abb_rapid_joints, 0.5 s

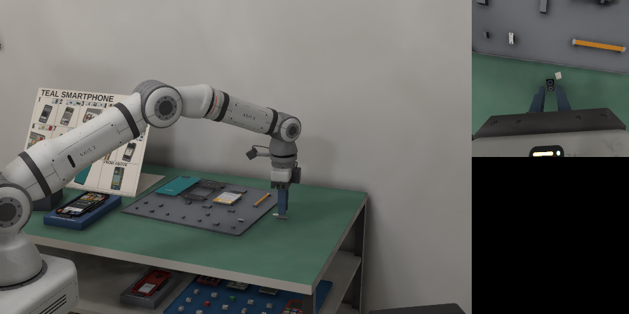R joints 35 61 53 0 67 45, 656 -409 831, 0 0 -100, 98 18 0, 22. Torso joints 432. Base. Camera -952 -996 1539, 87 39 -31, 41 -91 -1
MoveAbsJ [34.5,60.7,52.5,0.1,66.7,45.3], vmax, fine, tool0;
g_MoveTo 21.8;
Set_torso [432.4];
Set_base [0.0,0.0,0.0];

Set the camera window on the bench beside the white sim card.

MoveAbsJ [31.0,51.1,70.9,-6.7,45.0,30.4], vmax, fine, tool0;
g_MoveTo 25.8;
Set_base [0.1,0.0,0.0];
